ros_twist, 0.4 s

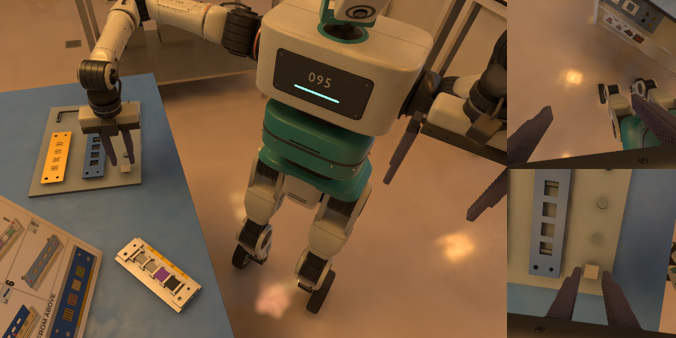R 340 -424 56, 0 0 -100, -69 72 0, 34. L 263 264 315, 0 0 -100, 0 -100 0, 128. Base. Camera 737 162 745, -61 -30 -74, -51 86 7

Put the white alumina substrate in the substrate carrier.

right_twist: {linear: {x: 0.001, y: 0.004, z: -0.015}, angular: {x: 0.01, y: 0.00, z: -0.03}}
right_gripper: {position: 0.034}
left_twist: {linear: {x: 0.000, y: 0.000, z: 0.000}, angular: {x: 0.00, y: 0.00, z: 0.00}}
left_gripper: {position: 0.128}
cmd_vel: {linear: {x: 0.000, y: 0.000}, angular: {z: 0.000}}
